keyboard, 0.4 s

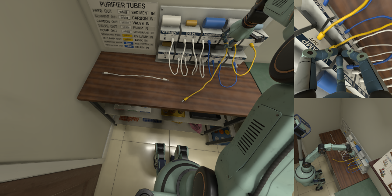R 454 344 552, 14 90 42, -95 24 -19, 12, tips 0 -22 139, 4 2 144, -15 -2 141. Base. Head 6 60. Camera 565, 0 87 50, 100 0 0

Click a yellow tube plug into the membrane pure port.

> a30 r11 s69 q4 l14 x7 middle 8 1 2
